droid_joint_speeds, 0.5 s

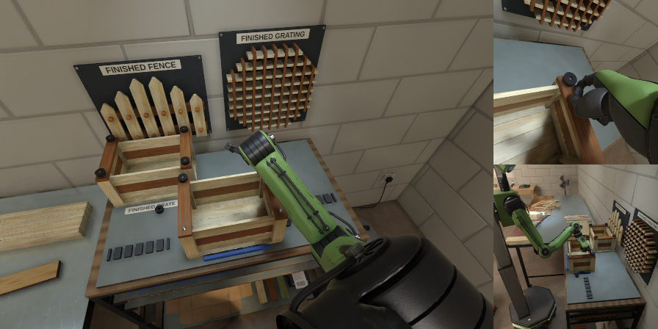R joints 14 27 108 -111 66, 471 -365 1047, -5 13 -99, 33 -93 -14, 0, tips 32 78 94, 28 110 121, 5 40 64, -10 38 59. Torso joints 876. Base. Head -35 47. Camera 116 -46 1632, 56 -39 -73, -58 -82 0

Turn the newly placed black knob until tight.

[0.08, -0.07, -0.10, 0.15, -0.21, 1.00, 0.000, 0.000, 0.000, 0.000, 0.000, 0.000, 0.000, 0.000, 0.000, 0.000, 0.000, 0.000, 0.000, 0.000, 0.000, 0.000, 0.00, 0.00]
